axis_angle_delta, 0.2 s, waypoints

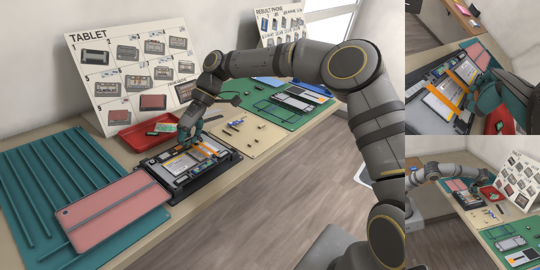R 535 -20 887, 0 1 -100, 0 100 1, 0, tips 15 30 90, 16 47 91, 5 37 56. Base. Camera 123 352 1303, 58 -59 -57, -69 -72 4

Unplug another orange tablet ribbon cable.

position: 0.0 0.0 0.0; gripper: 0.0; thumb: 0.0 0.2 -0.1; index: 0.0 -0.2 0.0; middle: 0.0 0.0 0.1
base: 0.0 0.0 0.0
